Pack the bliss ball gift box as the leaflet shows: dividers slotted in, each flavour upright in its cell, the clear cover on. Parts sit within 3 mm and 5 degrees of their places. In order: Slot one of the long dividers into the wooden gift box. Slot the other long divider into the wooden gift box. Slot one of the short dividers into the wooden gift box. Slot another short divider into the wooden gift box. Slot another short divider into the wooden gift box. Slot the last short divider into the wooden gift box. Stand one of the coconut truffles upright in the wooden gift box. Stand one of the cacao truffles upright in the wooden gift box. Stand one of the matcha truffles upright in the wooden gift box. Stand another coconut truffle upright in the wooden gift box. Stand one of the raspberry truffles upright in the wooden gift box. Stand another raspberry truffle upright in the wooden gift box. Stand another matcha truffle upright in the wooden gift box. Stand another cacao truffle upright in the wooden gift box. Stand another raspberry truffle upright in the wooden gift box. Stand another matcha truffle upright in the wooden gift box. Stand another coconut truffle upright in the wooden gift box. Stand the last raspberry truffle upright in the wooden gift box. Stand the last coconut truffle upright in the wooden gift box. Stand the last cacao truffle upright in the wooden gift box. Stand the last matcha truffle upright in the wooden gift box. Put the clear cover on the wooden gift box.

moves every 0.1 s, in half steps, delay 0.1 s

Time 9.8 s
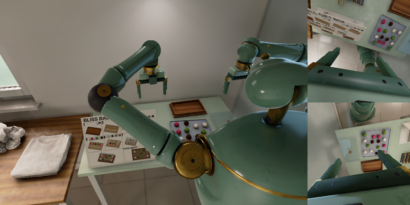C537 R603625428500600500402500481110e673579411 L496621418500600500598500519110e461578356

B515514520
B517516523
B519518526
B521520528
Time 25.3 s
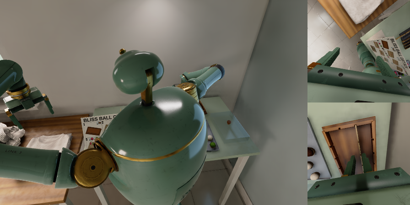C537 R555709517500600500478500597020e588617465 L377621379500600500570500572110e383578308

R407498474500464500500
R400498473500466500500
R397500473500466500500
R395500472500464500500
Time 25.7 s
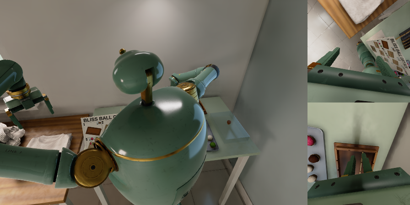C537 R534709512500600500452500588020e582619470 L377621379500600500570500572110e383578308

R397498470500464500500
R398498472500466500500e436510532
R397498473499466502500
R397498473499466502500
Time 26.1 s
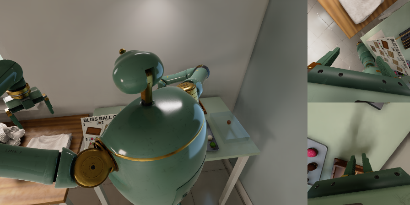C537 R511709506501600500431501572020e569622477 L377621379500600500570500572110e383578308

R398500472500466500500
R398500472500466500500
R397498473502464501500
R397498473502464501500
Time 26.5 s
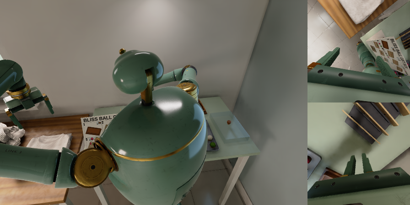C537 R488709500501600499414501551020e552625482 L377621379500600500570500572110e383578308

R398498472500466500500
R398500472500466500500
R398500472500466503500
R400498473500466503500
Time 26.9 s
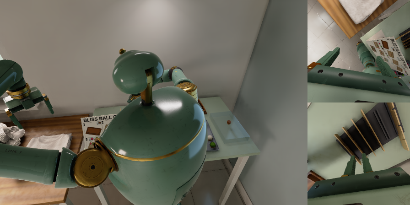C537 R466709494501600500404501526020e531627484 L377621379500600500570500572110e383578308

R412498478502464501500
R425498481502464501500
R435502481500470500500
R439506482500478500500
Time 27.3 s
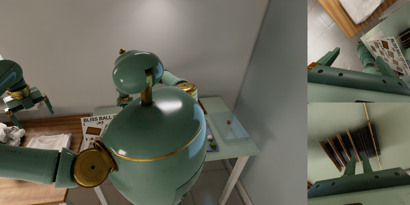C537 R446709489501600500400501499020e512629480 L377621379500600500570500572110e383578308

R448516485500488503500
R459522489
R478514495502500501500
hold
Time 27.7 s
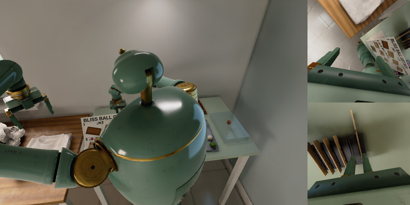C537 R434712485501600500401501488020e500631474 L377621379500600500570500572110e383578308

hold
hold
hold
R502518501
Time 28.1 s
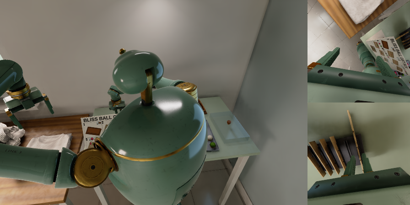C537 R433713485500600500401500489020e499632473 L377621379500600500570500572110e383578308

R503534503500502500500
R502534501
R500524500
R500512500
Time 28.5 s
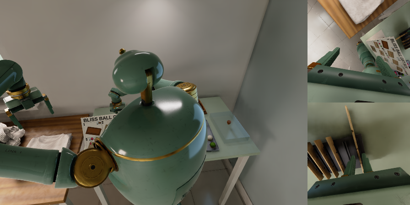C537 R433718486501600500401501489020e498635472 L377621379500600500570500572110e383578308

hold
R501500498
R501500498502500501480
hold
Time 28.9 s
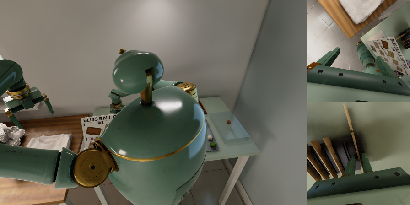C537 R433720486500600500401500489020e498636471 L377621379500600500570500572110e383578308

hold
hold
hold
hold
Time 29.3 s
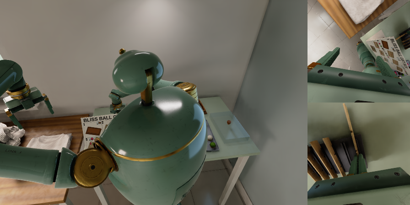C537 R433720486500600501401500489002e498636471 L377621379500600500570500572110e383578308

hold
R502482501
R503462500
R510446501
R523442504
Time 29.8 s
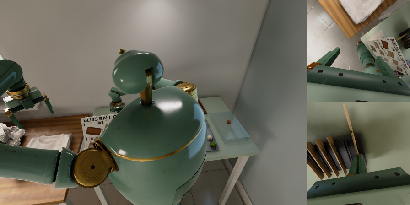C537 R434715486500600501401500489002e500634473 L377621379500600500570500572110e383578308

R543456508498510499500
R565476510498520499500
R579490512497528500500
R588496514497534500500
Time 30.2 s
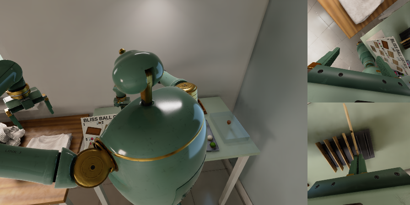C537 R445707487500600501400500500002e510627479 L377621379500600500570500572110e383578308

R598500517500536500500
R605500518500536500500
R608500518498536499500
R608500518498536499500
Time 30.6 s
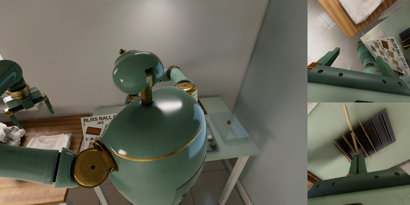C537 R466707491499600501404499527002e531626484 L377621379500600500570500572110e383578308

R608500518498536499500
R608500518498536499500
R608500518500536497500
R606500517500536497500
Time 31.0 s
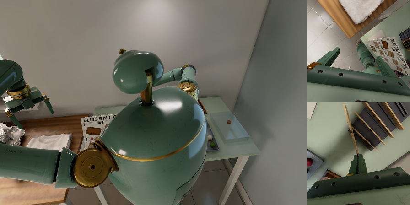C537 R490706495499600500415499552002e553624482 L377621379500600500570500572110e383578308

R606500517500534500500
R607500519500534500500
R607500519498536499500
R606500517498536499500
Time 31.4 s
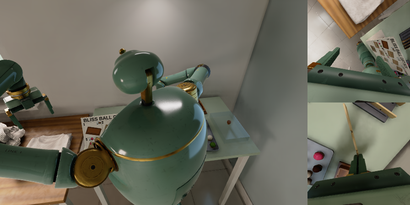C537 R514707499500600500432500573002e572621476 L377621379500600500570500572110e383578308

R606500517500534500500
R606500517500534500500
R607500519501534498500
R605500518501536498500
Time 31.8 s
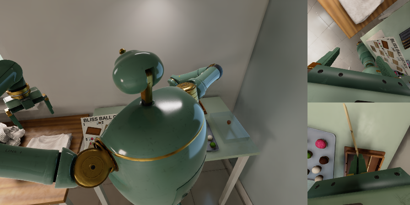C537 R537707503500600500454500589002e586617467 L377621379500600500570500572110e383578308

R589500515500536500500
R573502512500534500500
R569506511501528498500
R569512511501522498500e516500484
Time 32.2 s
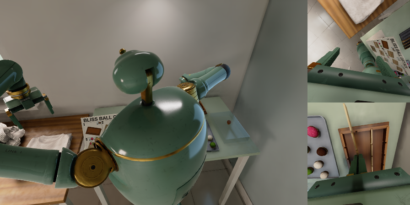C537 R556707507500600500478500598002e594614460 L377621379500600500570500572110e383578308

R555524510500512500500e508508494
R537530505
R519520503
hold
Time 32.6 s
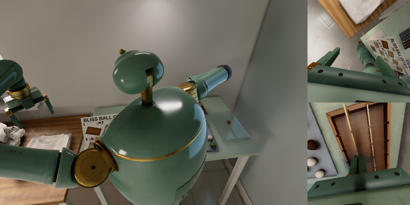C537 R567712508500600500486500599002e595614458 L377621379500600500570500572110e383578308

hold
hold
hold
R497504500
R496508499
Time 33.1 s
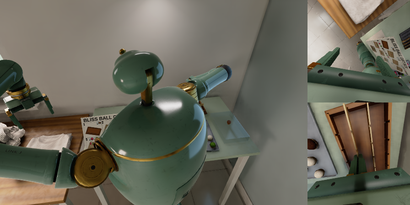C537 R567713508501600500486500599002e595614458 L377621379500600500570500572110e383578308

R496510499
R498510499
R501510498
R501510498
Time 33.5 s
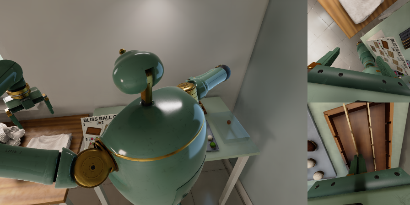C537 R566715508500600500486500599002e594615459 L377621379500600500570500572110e383578308

R500512500
R500512500
R500512500
R500510500
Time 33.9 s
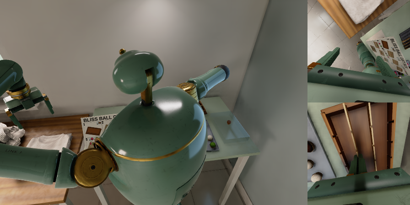C537 R566717508501600500486500599002e593616460 L377621379500600500570500572110e383578308

R500510500
R500510500
R500508500
hold
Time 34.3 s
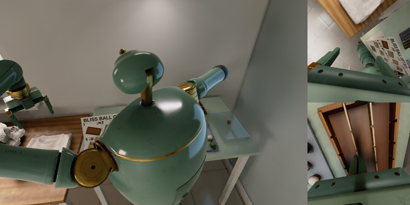C537 R566720508501600500486500599002e592616462 L377621379500600500570500572110e383578308

hold
hold
R502500501500500500500
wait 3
R500500500
hold
hold
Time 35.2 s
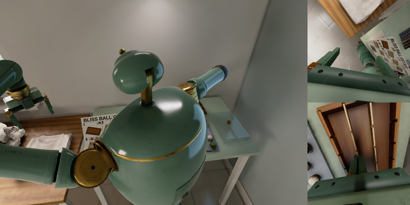C537 R566720508501600500486500599002e592616462 L377621379500600500570500572110e383578308

hold
R500500500500500500518
hold
hold
hold
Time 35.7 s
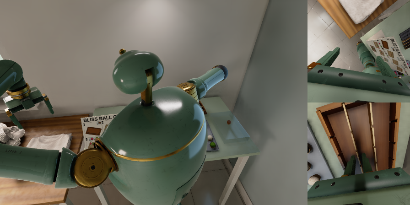C537 R566720508501600500486500599020e592616462 L377621379500600500570500572110e383578308

R501496498
R500484497499500502500
R497470497
R485458496
R471452494499502502500
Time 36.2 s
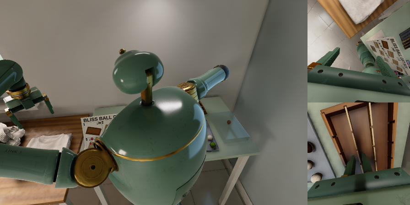C537 R566717508501600500486500599020e593615460 L377621379500600500570500572110e383578308

R460466492499514502500
R452484491499524502500
R451492490499532502500
R449496489500536500500
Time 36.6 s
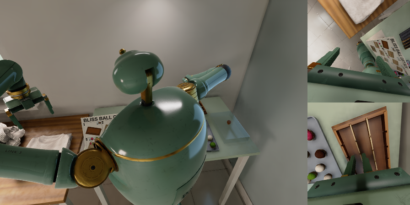C537 R558709506500600499496501600020e594614459 L377621379500600500570500572110e383578308

R444498486500536500500
R435498487500534500500
R431498486500536500500
R429500485500536500500
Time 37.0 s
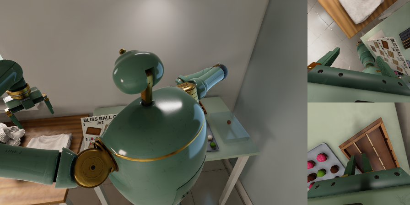C537 R545709504499600500523500597020e591616463 L377621379500600500570500572110e383578308

R431500486500536500500
R431500486500536500500
R429500485499536502500
R429500485499536502500
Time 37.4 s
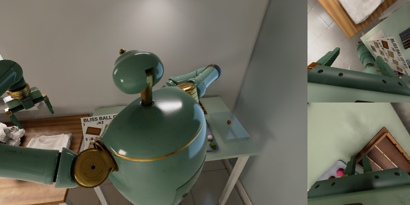C537 R529709501500600500549500587020e584618469 L377621379500600500570500572110e383578308

R428498486500536500500
R429498485500536500500
R431500486500536500500e452510525
R431500486500536500500e447508526
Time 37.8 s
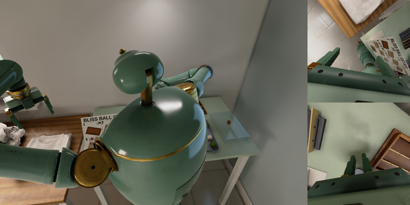C537 R514709498499600500571501570020e574622474 L377621379500600500570500572110e383578308

R429498485500536500500e447510523
R430498483500536500500e446512520
R434498486500536500500
R439500488500536500500
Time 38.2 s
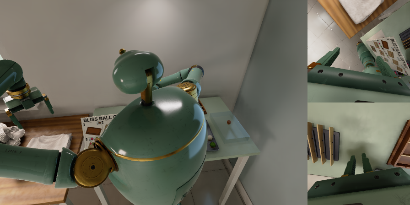C537 R498709494499600500588501548020e562624480 L377621379500600500570500572110e383578308

R449500489500536500500
R458500491502536501500
R458504491502530501500
R452508488500524500500
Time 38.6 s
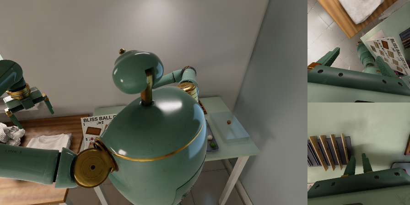C537 R486709492499600501598500522020e553627482 L377621379500600500570500572110e383578308

R454514490500514500500
R462520492
R480514496
hold
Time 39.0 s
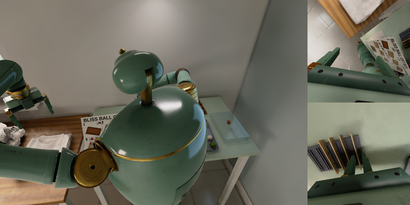C537 R477712490500600501599500510020e544630483 L377621379500600500570500572110e383578308

R500498500
hold
R500502500
R498516499
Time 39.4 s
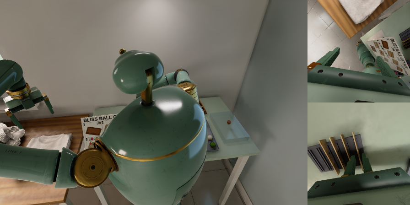C537 R476713490499600501599501511020e543631483 L377621379500600500570500572110e383578308

R500530497498500499500
R500530497
R501524498
hold
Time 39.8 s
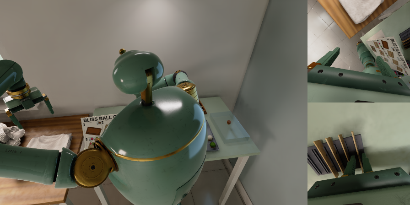C537 R475718490500600500599500511020e541634482 L377621379500600500570500572110e383578308

R500502500
R500500500501500498480
hold
hold
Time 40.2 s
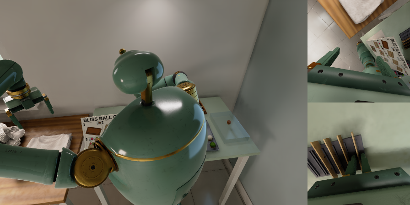C537 R476720490500600500599500511003e540634482 L377621379500600500570500572110e383578308

hold
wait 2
R501482498
R501464498
R509450502499498502500
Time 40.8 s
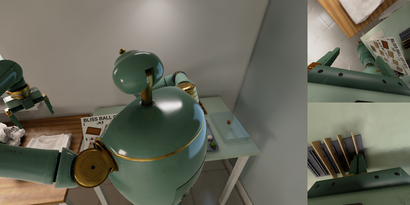C537 R476718490501600500599499511002e541634482 L377621379500600500570500572110e383578308

R525446505
R555458512
R587476521498500499500
R601488526
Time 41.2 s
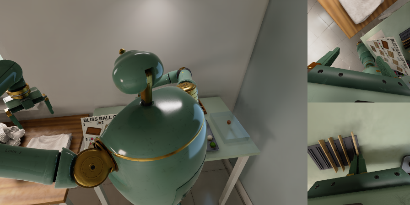C537 R482708491500600500599500511002e549628483 L377621379500600500570500572110e383578308

R604496525
R604500525
R603500524500498500500
R603500524
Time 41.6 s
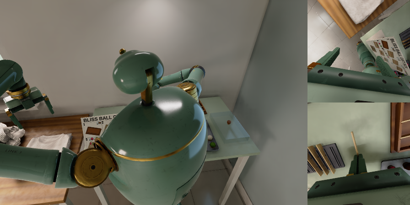C537 R504707497500600500599500511002e568624478 L377621379500600500570500572110e383578308

R604500525
R604500525
R601500526
R601500526
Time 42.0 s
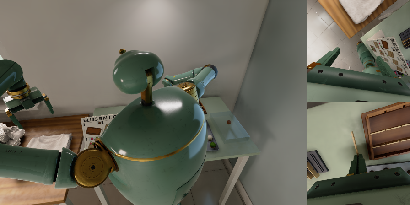C537 R527707503500600500599500513002e582619470 L377621379500600500570500572110e383578308

R604500525501498498500
R604498525
R603498524e530492471 Le500500500
R601500526
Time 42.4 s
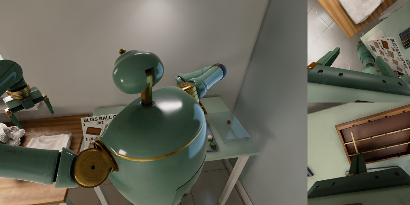C537 R550707508500600500599500514002e591615462 L377621379500600500570500572110e383578308

R601502526500498500500
R603506524
R594512525
R571524518
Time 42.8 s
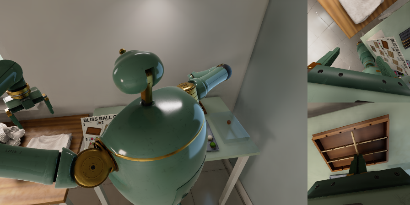C537 R572707514500600499599500514002e595613458 L377621379500600500570500572110e383578308

R541528511
R517518504
hold
hold
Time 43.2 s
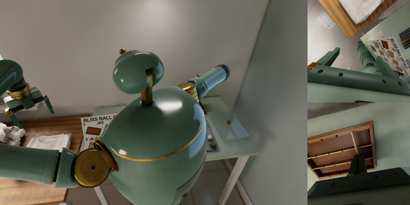C537 R583712517500600499599500514002e594615460 L377621379500600500570500572110e383578308

hold
R500500500
hold
R498502499
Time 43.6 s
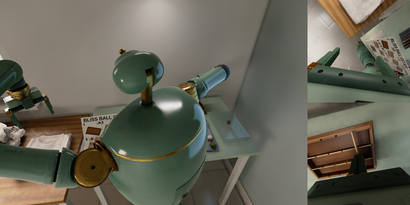C537 R583713517501600499599500514002e594615460 L377621379500600500570500572110e383578308

R497506497
R496510499
R497510500
R500510500
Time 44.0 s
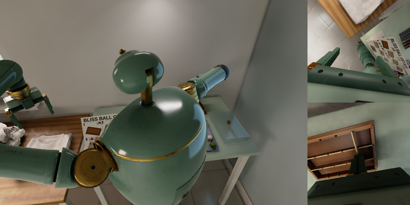C537 R582714517501600499599500514002e593615460 L377621379500600500570500572110e383578308

R501510498
R500510500
R500510500502500501500
R500510500
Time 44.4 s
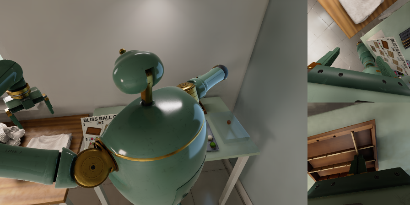C537 R583717517500600499599500514002e592616462 L377621379500600500570500572110e383578308

R500510500
R500510500
R500510500
R500510497
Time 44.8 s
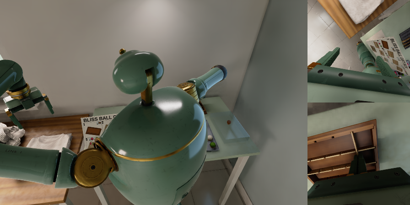C537 R583719517500600500599500514002e591617462 L377621379500600500570500572110e383578308

R500508497
hold
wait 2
R500500500
hold
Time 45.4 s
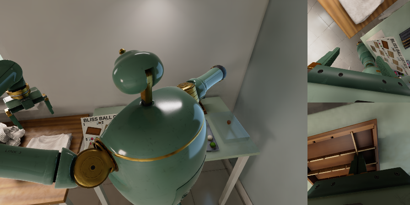C537 R583720517500600500599500514002e590617463 L377621379500600500570500572110e383578308

hold
hold
R500500500500500500518
hold
hold
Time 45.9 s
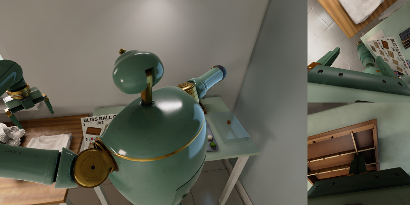C537 R583720517500600500599500514006e590617463 L377621379500600500570500572110e383578308

hold
R501494498
R501480498
R493466496501500498500
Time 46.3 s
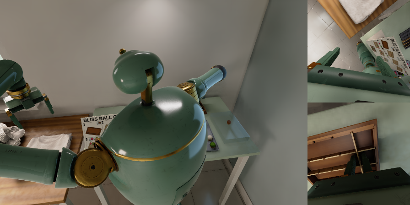C537 R583719517500600500599500514020e591617463 L377621379500600500570500572110e383578308

R478456492
R453456487
R422470481
R400486476
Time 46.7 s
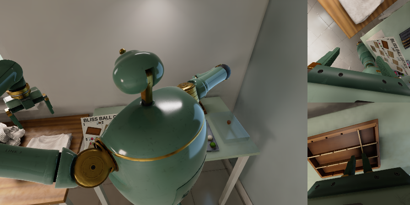C537 R577711515501600501599499514020e594614459 L377621379500600500570500572110e383578308

R393496475499502502500
R393500475
R394500473
R393500472
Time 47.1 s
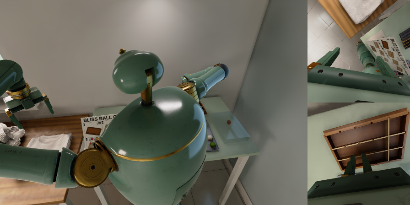C537 R555709510501600501599499513020e591615462 L377621379500600500570500572110e383578308

R393500472500502500500
R394500473
R393498475
R393498475
